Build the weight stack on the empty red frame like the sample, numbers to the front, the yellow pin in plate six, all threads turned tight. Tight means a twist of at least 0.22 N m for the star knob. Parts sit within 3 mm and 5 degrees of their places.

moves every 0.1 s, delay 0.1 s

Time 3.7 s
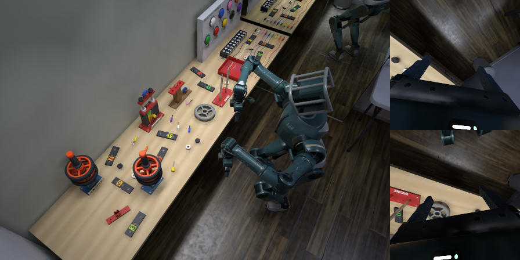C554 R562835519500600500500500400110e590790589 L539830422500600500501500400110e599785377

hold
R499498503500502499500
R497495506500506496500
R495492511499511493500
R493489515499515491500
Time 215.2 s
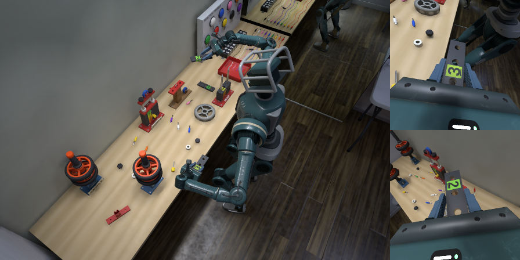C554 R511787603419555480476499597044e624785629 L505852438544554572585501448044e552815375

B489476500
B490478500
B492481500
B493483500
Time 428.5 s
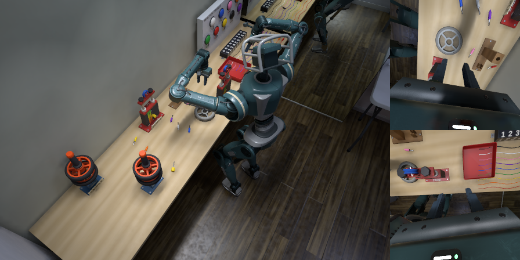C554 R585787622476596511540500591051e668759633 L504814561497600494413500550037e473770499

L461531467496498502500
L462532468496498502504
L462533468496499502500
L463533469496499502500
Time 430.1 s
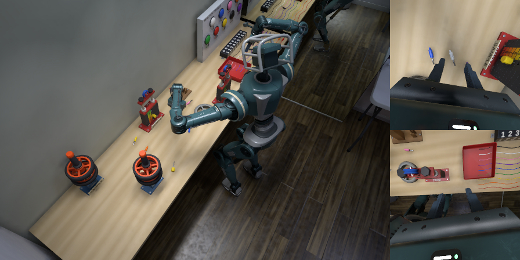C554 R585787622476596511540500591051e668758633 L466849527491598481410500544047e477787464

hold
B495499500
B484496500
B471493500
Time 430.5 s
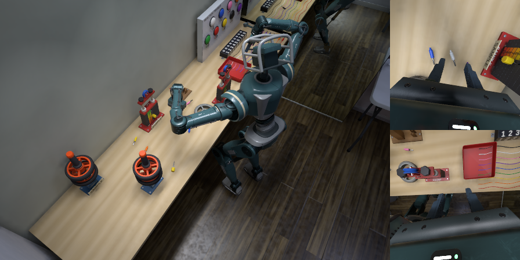C554 R586787621476596511540500591051e668758633 L467849527491598480410501544047e477787463

B459490500
B450488501
B445486501
B441485500
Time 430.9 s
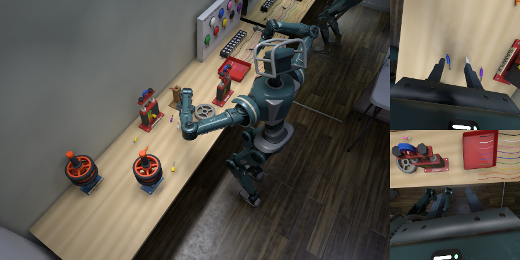C554 R605787608476596511540500592051e688758619 L486849513491598480410501544047e497787450

B442486500
B445487501
L499500500 B452488501
B460490500
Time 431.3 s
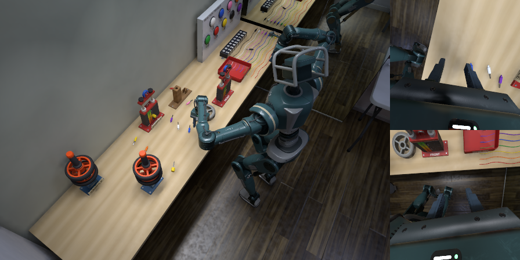C554 R626787593475596511540500592051e708759605 L507849499491598481410500544047e518787435

B470493500
B483496500
hold
hold
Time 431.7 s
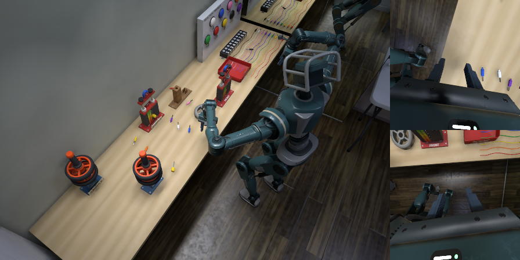C554 R634787588475596511540500592051e716759600 L515848494491598481410500544047e525787430

hold
hold
hold
hold
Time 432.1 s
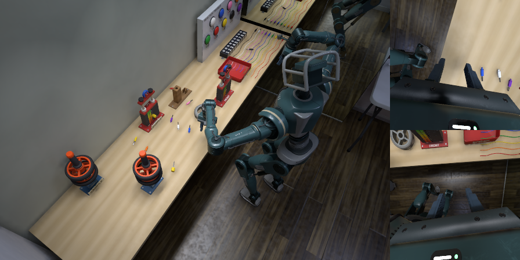C554 R633787589476596511540500592051e715759601 L514849494491598481410500544047e525787430

hold
hold
hold
hold
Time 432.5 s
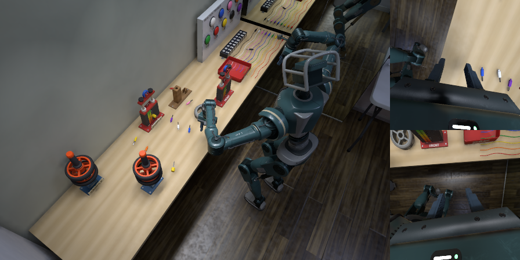C554 R633787589476596511540500592051e716758600 L514849494491598481410500544047e525787430

hold
hold
hold
hold
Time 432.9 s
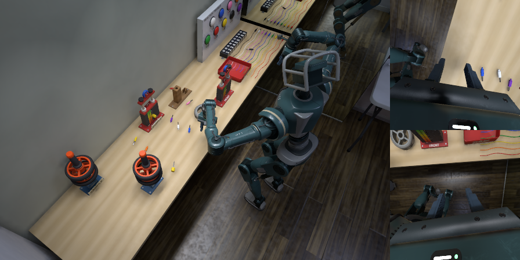C554 R633787589476596511540500592051e716758600 L514849494491598481410500544047e525787430

hold
hold
hold
hold
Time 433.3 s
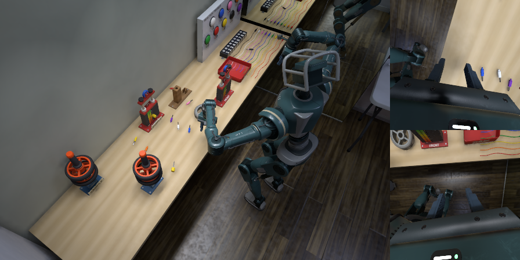C554 R633787589476596511540500592051e716758600 L514849494491598481410500544047e525787430

hold
hold
hold
hold
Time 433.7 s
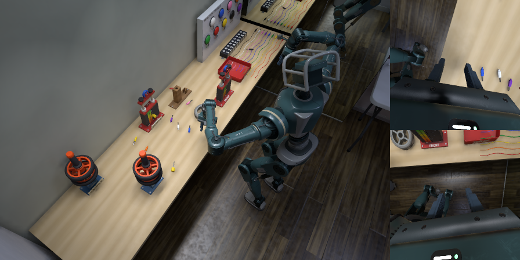C554 R633787589476596511540500592051e716758600 L514849494491598481410500544047e525787430

hold
hold
hold
hold
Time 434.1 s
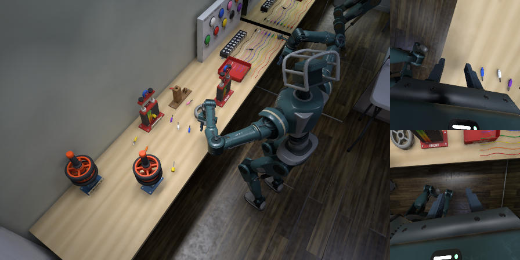C554 R633787589476596511540500592051e716758600 L514849494491598481410500544047e525787430

L494501494500499500500
L487503487499498500500
L478505480498496501500
L471507474497495501500
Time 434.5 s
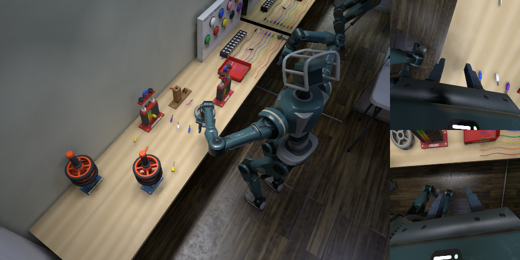C554 R633787589476596511540500592051e716759600 L510849490491597479409501542047e526787428

L465508468497493501500
L462509464496492502500
L460509462495491502500
L460509462495491502500
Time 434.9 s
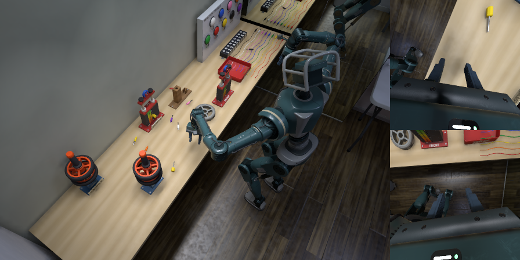C554 R633787589476596511540500592051e716759600 L493854473492596472404501530047e529789422

L460509463495491502500
L460509463495491501500
L460509464496492501500
L462508465496492501500e494500510
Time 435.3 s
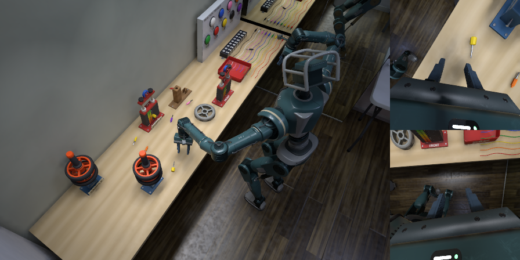C554 R633787589476596511540500592051e716759600 L477857458495593465402502518047e529789422

L466507468496493501500e493499513
L471506475497495501500
L479505482498497501500
L486503489499498501500
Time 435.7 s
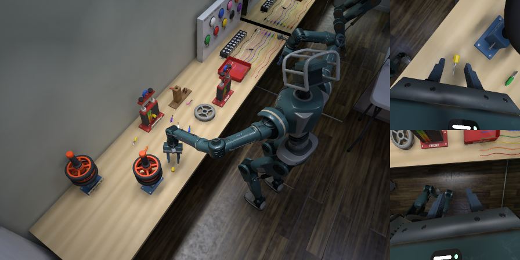C554 R633787589476596511540500592051e716758601 L463860443498591459400502508047e526790429

L493501495
hold
hold
hold
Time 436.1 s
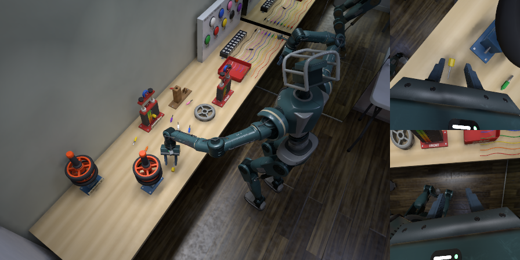C554 R633787589476596511540500592051e716758600 L461861442498591459400501507047e525790429

hold
hold
L500500501
hold
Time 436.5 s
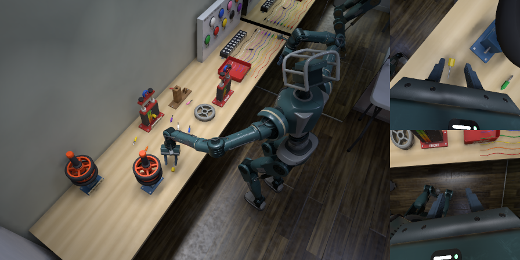C554 R633787589476596511540500592051e716758600 L461861442498591459400501507047e525790429

hold
hold
hold
hold
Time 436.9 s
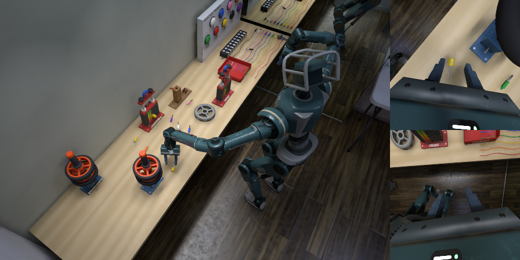C554 R633787589476596511540500592051e716758600 L461861442498591459400501507047e525790430

hold
L501508499
L502516498
L502523498499500499500
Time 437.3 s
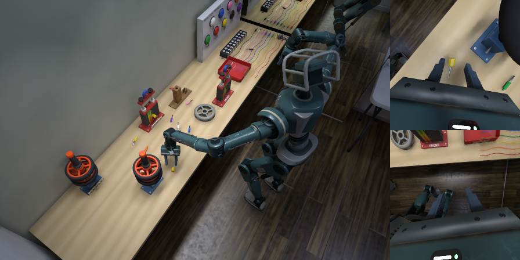C554 R633787589476596511540500592051e716758600 L461863442498591459400501507047e525791430

L503527498
L502525499500501500500
L501521499
L500516500
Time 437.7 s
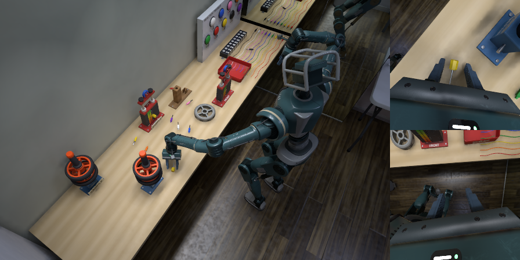C554 R633787589476596511540500592051e716758600 L462875441498591459400502508047e524795432

L500511501
L500505500
hold
hold
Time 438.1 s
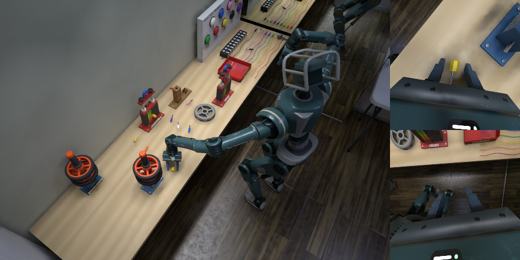C554 R633787589476596511540500592051e716758600 L462878441498591459400502508047e524796434

L500500500
hold
hold
hold
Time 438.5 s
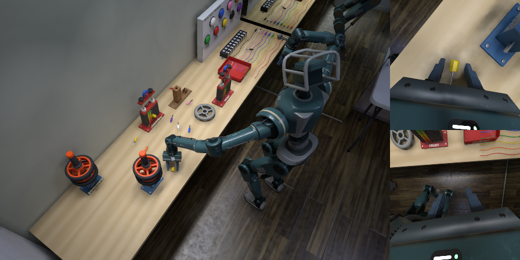C554 R633787589476596511540500592051e716758600 L462878441498591459400502508047e524796433

L500501500500500500461
hold
hold
L500500500500500500464
hold
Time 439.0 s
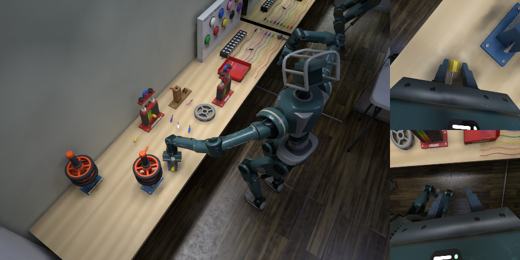C554 R633787589476596511540500592051e716758600 L462878441498591459400502508022e524796434

hold
hold
L500499500
L500494500
L500487500
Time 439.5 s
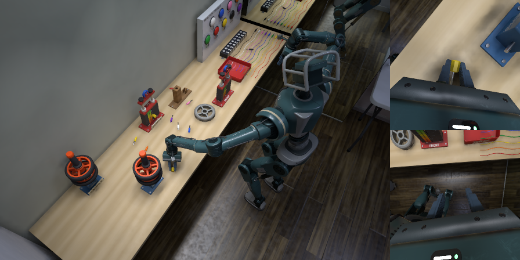C554 R633787589476596511540500592051e716758600 L462878441498591459400502508021e524796433

L501480500
L505477503
L517481508
L529489513499501500500
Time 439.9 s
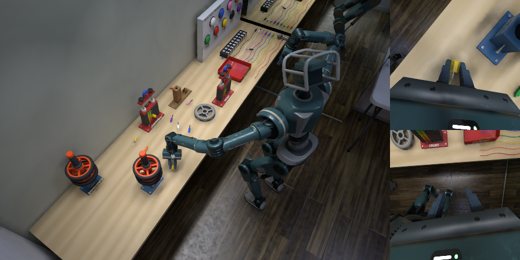C554 R633787589476596511540500592051e716758600 L463870442498591459400501508021e525793430

L534500515499503500500
L534508516500505499500
L529510514500505499500
L523508511500504500500
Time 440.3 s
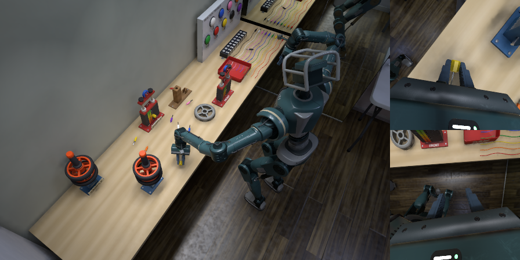C554 R633787589476596511540500592051e716758600 L479870449496591458401501514021e529792422

L517507508500503500500
L511505505
L506502503
hold
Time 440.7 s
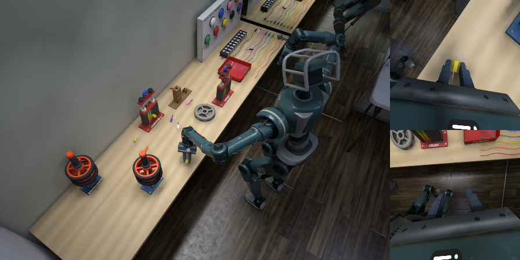C554 R633787589476596511540500592051e716758600 L485872452494591458401501517021e530792421

L500500500
hold
hold
L500500500500501500500
L500501500
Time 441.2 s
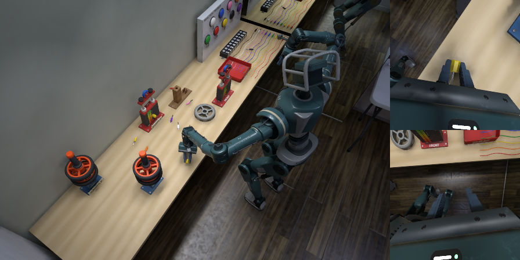C554 R633787589476596511540500592051e716758600 L485872453494591459402501517021e530792421

L500503500
L500505500
L500505500
L500505500
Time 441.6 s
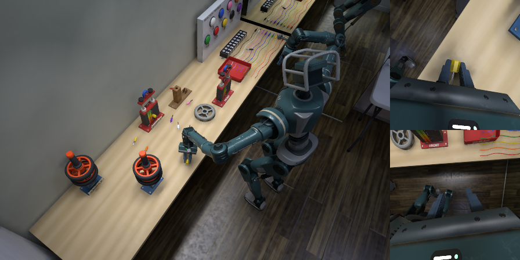C554 R633787589476596511540500592051e716758600 L485874453494591459402501518021e530792421

L500505500
L500505500
L500505500
L501505500e498497502
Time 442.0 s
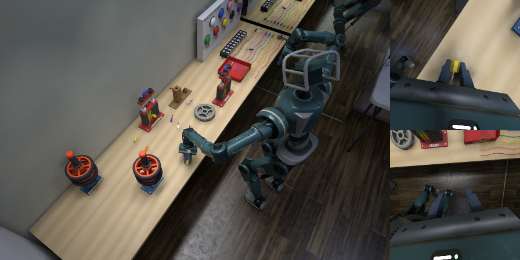C554 R633787589476596511540500592051e716758600 L485876453494591459402502518021e529793422

L500505500
L500504501501500500500
L500505500
L500505500
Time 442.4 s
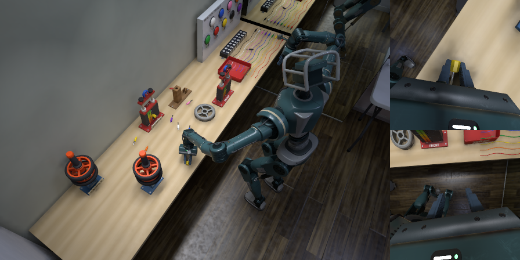C554 R633787589476596511540500592051e716758600 L486878453494591459402502518021e529792423

L500500500
hold
L499500500
hold
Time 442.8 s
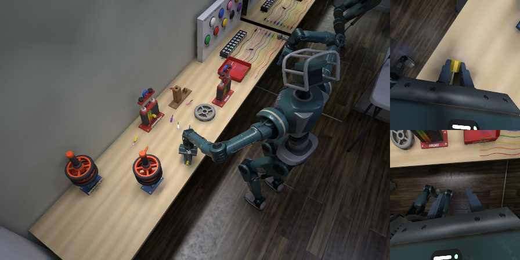C554 R633787589476596511540500592051e716758600 L485878453494591459402501518021e529792423

hold
hold
L500499501500500500521
L500499501500500500525
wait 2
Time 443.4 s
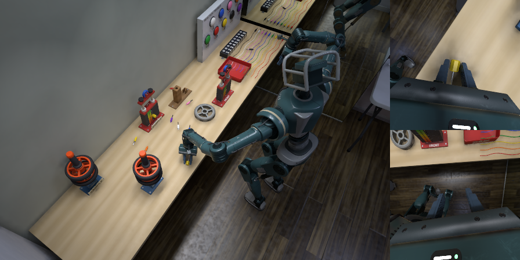C554 R633787589476596511540500592051e716758600 L485878453494591459402502518032e529792423

hold
L500499501
L501492504
L501485508
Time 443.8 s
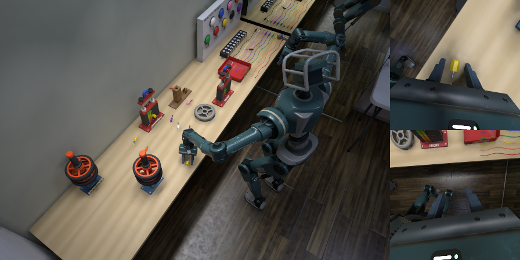C554 R633787589476596511540500592051e716758600 L485877453494591459402502518046e529792423

L501483508499504501500
L501485507497510501500
L499489505495517501500
L498492503494523502500
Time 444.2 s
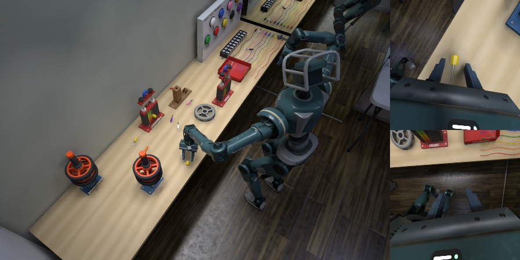C554 R633787589476596511540500592051e716758600 L486870457489590458404501528046e529791422

L498493502494527503500
L497494502494528504500
L497494502495528505500
L498494503495528505500
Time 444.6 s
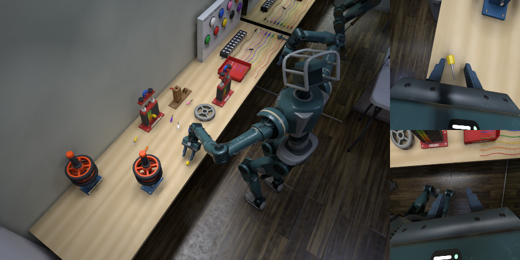C554 R633787589476596511540500592051e716758600 L485867458467585459423501564046e532791417

L499494503496527505500
L499494502497528505500
L499494501497528505500
L499495501498528505500
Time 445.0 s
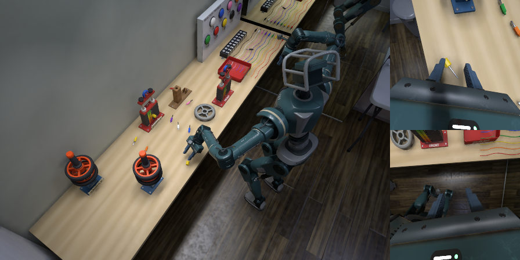C554 R633787589476596511540500592051e716758600 L484865459447580471452501588046e536790411

L499495501499528505500e524496475
L499496500500528505500e527497474
L499497500501528505500e527495476
L500497500501529504500
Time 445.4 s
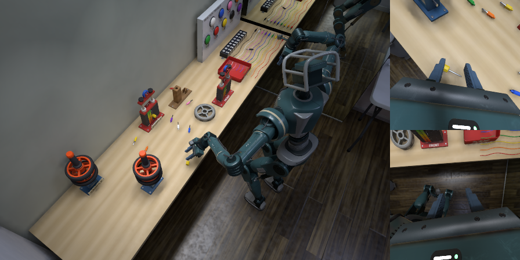C554 R633787589476596511540500592051e715759600 L484863459434575495494501600046e547788401

L500498500501529503500
L500499500501529503500
L500499500501529502500
L500499500501528501500
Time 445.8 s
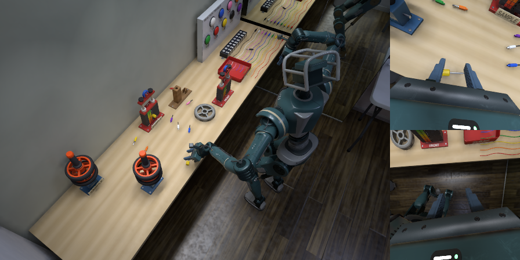C554 R633787589476596511540500592051e716758601 L484862459435571526538501593046e557783394

L501498500501524501500
L501498500501519501500
L500499500502517501500
L500499500502520501500
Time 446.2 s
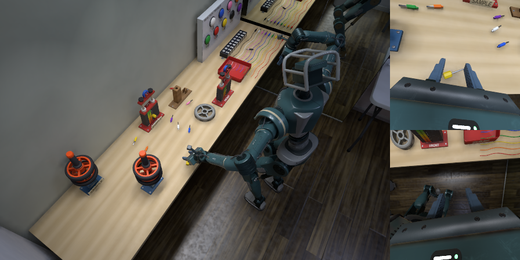C554 R633787589476596511540500592051e716758601 L484861459448569550570501571046e554770398

L501499499501525501500
L502500499500529500500
L503501498500529500500
L503500496500529500500
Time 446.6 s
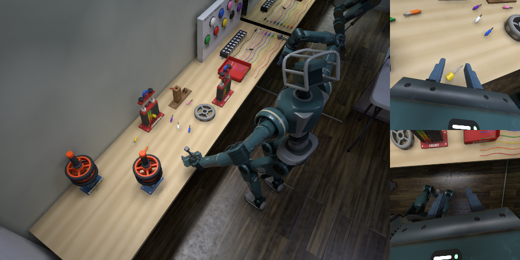C554 R633787589476596511540500592051e716758601 L484860458471568567592501538046e546766406

L502499495500529500500
L502500495500527500500
L502500496500523500500
L501499495500517500500
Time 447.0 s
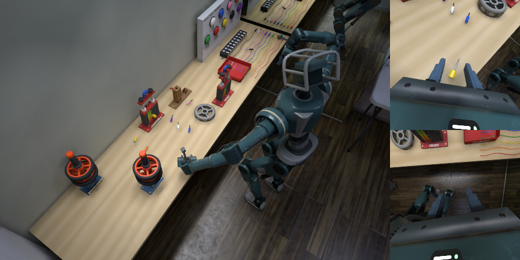C554 R633787589476596511540500592051e716758601 L485860456501569573600501497046e540775408

L500499495500511500500
L499500497500506500500
L499500499
hold
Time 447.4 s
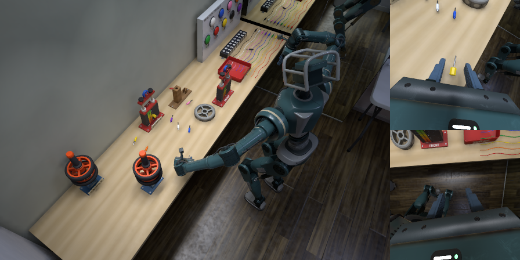C554 R633787589476596511540500592051e716758601 L485860454512569572598501482046e539778409

hold
L500501500
L501507500500500499500
L502515500
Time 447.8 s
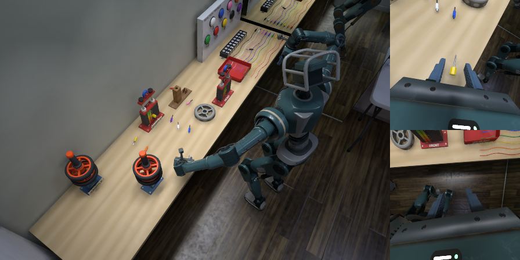C554 R633787589476596511540500592051e716758601 L485861454513569572598500482046e539779409

L502522500501500498500
L502526499
L501525500501500499500
L500521500
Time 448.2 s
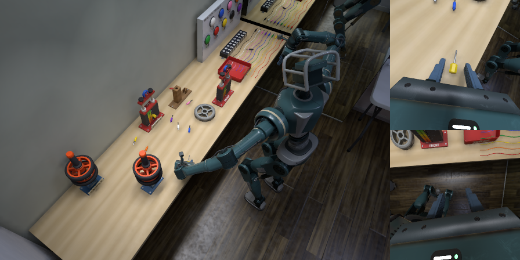C554 R633787589476596511540500592051e716758601 L486871454514567573598499482046e537788410

L500516500
L501511500
L500506500
hold
